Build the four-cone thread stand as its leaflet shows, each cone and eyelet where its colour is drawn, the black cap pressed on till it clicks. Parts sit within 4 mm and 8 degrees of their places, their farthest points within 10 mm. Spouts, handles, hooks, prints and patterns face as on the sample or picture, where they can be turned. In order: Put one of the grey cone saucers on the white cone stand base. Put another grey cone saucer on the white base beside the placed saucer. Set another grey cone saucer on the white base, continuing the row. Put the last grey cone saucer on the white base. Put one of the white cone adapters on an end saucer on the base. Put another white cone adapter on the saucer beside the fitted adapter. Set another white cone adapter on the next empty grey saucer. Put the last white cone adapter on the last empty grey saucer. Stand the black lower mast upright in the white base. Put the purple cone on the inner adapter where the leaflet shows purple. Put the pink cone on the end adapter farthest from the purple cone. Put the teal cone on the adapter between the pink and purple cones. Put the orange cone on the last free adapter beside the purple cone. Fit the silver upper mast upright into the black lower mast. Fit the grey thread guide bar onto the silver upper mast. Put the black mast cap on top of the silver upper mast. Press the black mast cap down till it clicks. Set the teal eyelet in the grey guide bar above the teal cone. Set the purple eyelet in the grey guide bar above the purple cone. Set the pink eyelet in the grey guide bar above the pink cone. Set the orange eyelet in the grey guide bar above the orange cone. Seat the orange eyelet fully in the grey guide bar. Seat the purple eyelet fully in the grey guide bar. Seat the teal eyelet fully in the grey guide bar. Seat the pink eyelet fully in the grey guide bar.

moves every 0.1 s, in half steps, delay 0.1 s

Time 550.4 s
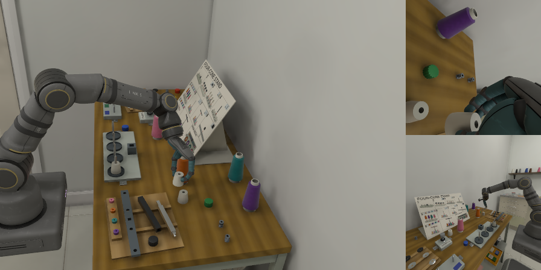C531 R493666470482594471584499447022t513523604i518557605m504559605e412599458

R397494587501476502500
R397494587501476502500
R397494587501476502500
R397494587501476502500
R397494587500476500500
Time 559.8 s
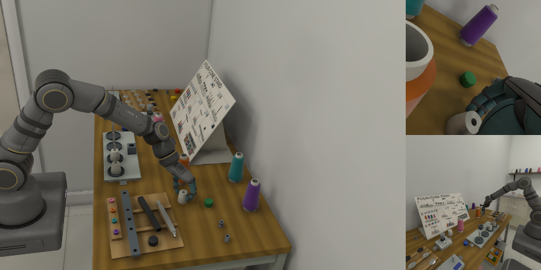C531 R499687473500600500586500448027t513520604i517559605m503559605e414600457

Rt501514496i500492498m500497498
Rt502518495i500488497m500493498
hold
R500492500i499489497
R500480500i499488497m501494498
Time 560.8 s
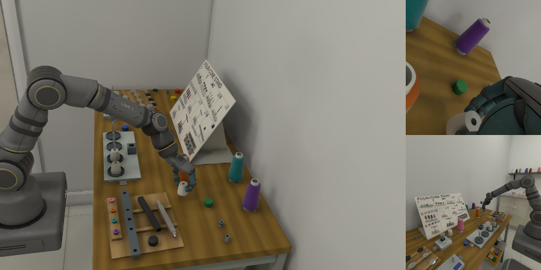C531 R498677474501600500588500452022t513523604i518557605m504558605e408597456

R417440578498468501500
R405462592500468500500
R399478597501470502500
R396488597501472502500
R396492597501474502500
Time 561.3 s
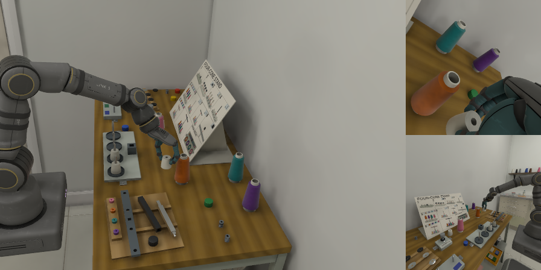C531 R481665490501600500596499472022t513523604i518557605m504558605e392592455

R396494597501474502500
R397494598501474502500
R397494598501472502500
R397494598500472500500
R396494597500472500500
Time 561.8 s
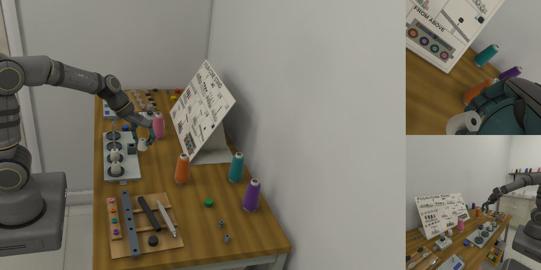C531 R459664511501600500600499491022t513523604i518557605m504558605e383590455

R397494598500474500500
R401498594501474502500
R409504587501476502500
R426512569501478502500
R450518546501482502500
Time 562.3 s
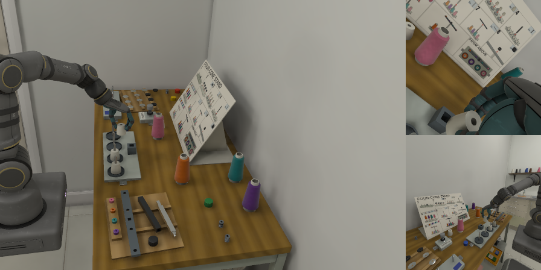C531 R438663531501600500599499511022t513523604i518557605m504558605e382591457

R475518525
R491514509
R498506501500498500500
hold
hold
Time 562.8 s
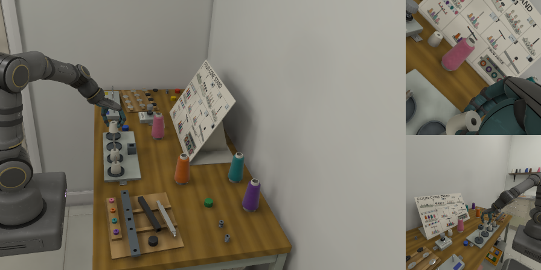C531 R431666537500600500598500519022t513523604i518557605m504558605e385591459

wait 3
R503498498
R505498497
hold
hold
R502500499
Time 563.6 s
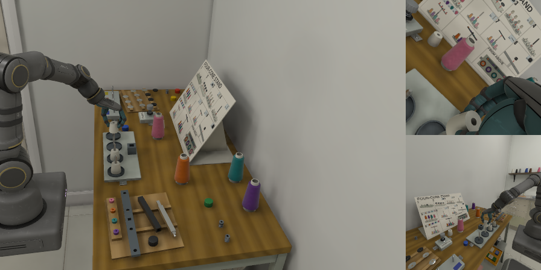C531 R432666537500600500598500519022t513523604i518557605m504558605e385591459

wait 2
R500500500503500501500t503516495
R497502499504500500500
R497506499
R499508498
R502512499
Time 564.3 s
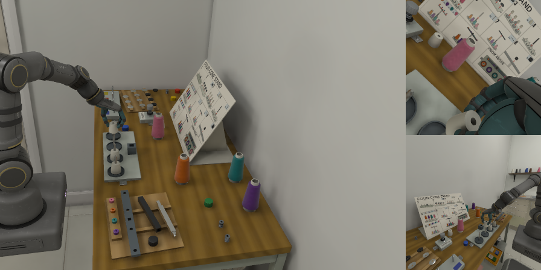C531 R431667537501600502598499519022t514523604i518557605m504558605e384591459

R502514499
R502520499
R502526499
R502540499
R502554499
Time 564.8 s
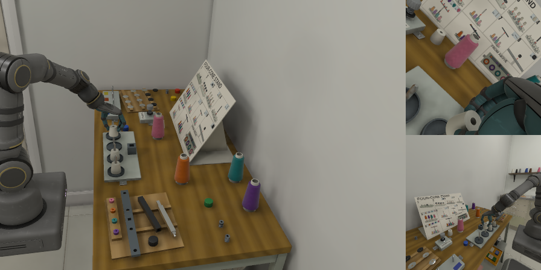C531 R431671537501600502598499519022t514523604i518557605m504558605e386591460

R501560497t500516495i499489497m500495499
R500558500
R502544499
R502530499
hold
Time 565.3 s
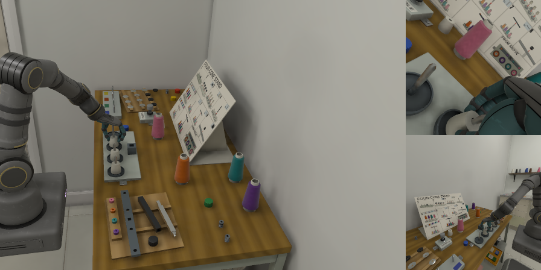C531 R431682537501600502598499519022t513523604i518557605m503558605e391593464

hold
hold
R501500497
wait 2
Rt501509498i499494498m500497499
Rt500501500i500499500m500499500
Rt500499500i500501500m500501500
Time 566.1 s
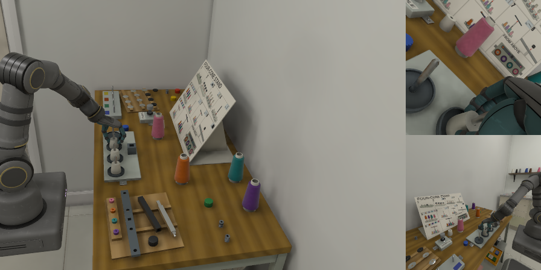C531 R431683537501600502598499519023t513523604i518557605m503558605e392593465

Rt500499500i500501500m500502500
Rt500498500i500502500m500503500
Rt500498500i500503500m500503500
Rt500494500i500506500m500505500
Ri500504500m500503500
hold
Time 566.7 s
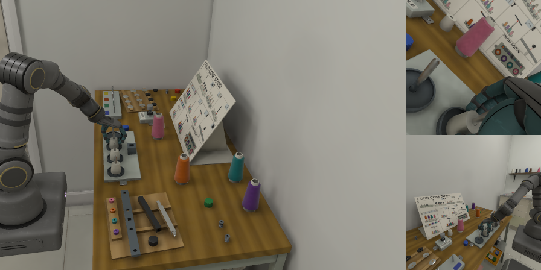C531 R431684537501600502598499519033t513518604i518563605m503563605e392593465

hold
R500494500
R500482500
R503462501500498500500t500495500i500504500m500504500
R504436503500494500500
R510414510500490500500
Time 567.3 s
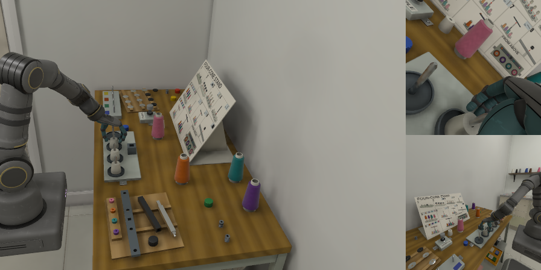C531 R431681537501600502598499519038t513514604i518565605m503565605e391593464

R523404524500482500500
R539408545500478500500
R558424568500474500500
R572444588498474501500e581524539
R582464599498474501500e602538556
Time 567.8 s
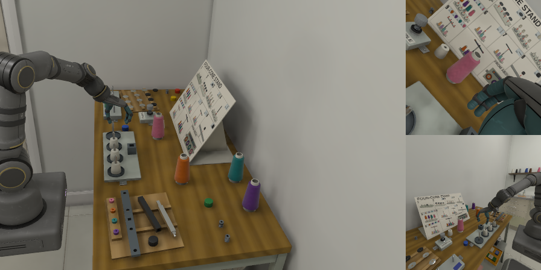C531 R436663544501600502595499531045t513510604i518568605m503568605e389592461

R588482605500474500500
R590492608502476499500
R588504609502476499500
R587514607502476499500
R582530599500474500500
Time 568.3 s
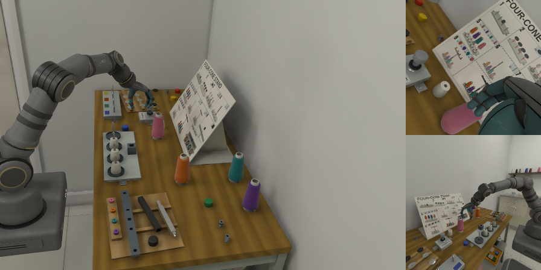C531 R454659565500600500588500548045t513510604i518568605m503568605e409603476

R576548591502474499500
R562568575502474499500
R545584557501476497500
R529586536501478497500
R515570519501484497500
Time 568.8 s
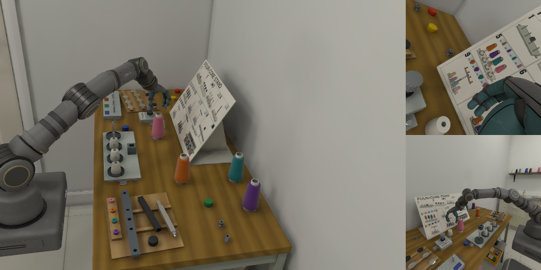C531 R468669583499600500578501563045t513510604i518568605m503568605e419624492

R507546508502490499500
R501524502
hold
hold
hold
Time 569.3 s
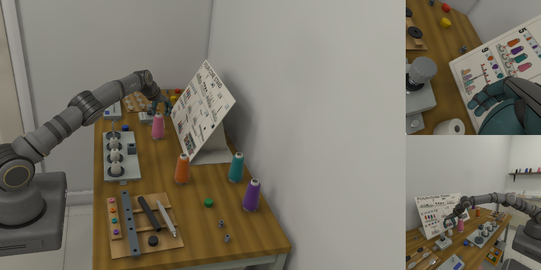C531 R470679586500600500572500569045t513510604i518568605m503568605e421630494

hold
hold
hold
R499498498
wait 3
R501506497
R501516497
R501532497
R501540497
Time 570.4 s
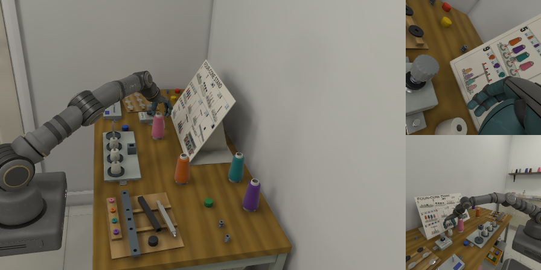C531 R470681586500600500573500569045t513510604i518568605m503568605e421630494

R499538498
R499528498
hold
R501506497
hold
